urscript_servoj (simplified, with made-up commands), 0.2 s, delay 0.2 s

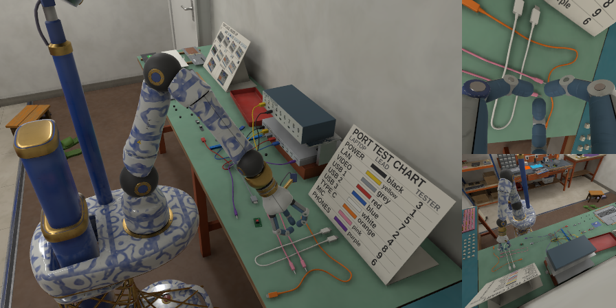R joints -2 14 -35 131 46 7 22, 455 -245 911, 44 -31 -84, -18 -95 26, 16, tips 0 -16 132, 14 8 132, -14 8 133. Torso joints 474. Base. Camera 26 -916 1722, 27 77 -57, 94 -35 -3
servoj([-0.0302, 0.2412, -0.6098, 2.2847, 0.8100, 0.1208, 0.3881])
rq_move(226)
set_thumb([0.000, -0.016, 0.132])
set_index([0.014, 0.008, 0.132])
set_middle([-0.014, 0.008, 0.133])
set_torso([0.474])
set_base([0.000, 0.000, 0.0000])

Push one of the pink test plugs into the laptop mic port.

servoj([-0.6581, 0.6209, -1.2091, 2.2009, 0.7510, 0.3005, 1.1238])
set_index([0.014, 0.008, 0.133])
set_middle([-0.015, 0.008, 0.133])
set_base([0.000, 0.000, -0.0001])
